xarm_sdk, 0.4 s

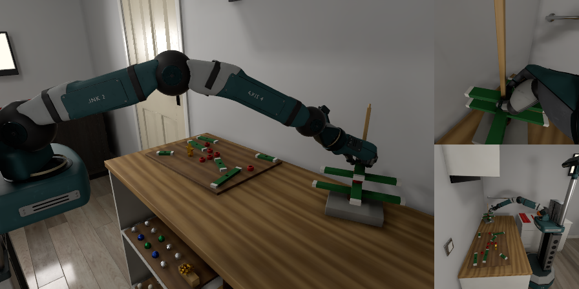R 796 -404 975, 62 20 -76, 31 -95 0, 12, tips 15 28 124, 16 65 125, 7 45 64. Base. Camera 26 -726 1322, 57 74 -35, 78 -62 -4
arm.set_servo_cartesian([796.2, -404.1, 975.0, 179.8, -40.6, 18.1])
arm.set_gripper_position(107)
arm.move_thumb(15.0, 28.0, 124.2)
arm.move_index(15.6, 65.0, 125.2)
arm.move_middle(6.9, 45.3, 63.5)
base.move(0.0, 0.0, 0.0)

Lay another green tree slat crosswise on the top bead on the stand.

arm.set_servo_cartesian([796.4, -404.1, 969.7, 179.8, -40.5, 18.1])
arm.set_gripper_position(154)
arm.move_thumb(15.0, 23.5, 124.3)
arm.move_index(16.3, 69.6, 125.5)
arm.move_middle(6.9, 45.3, 63.6)
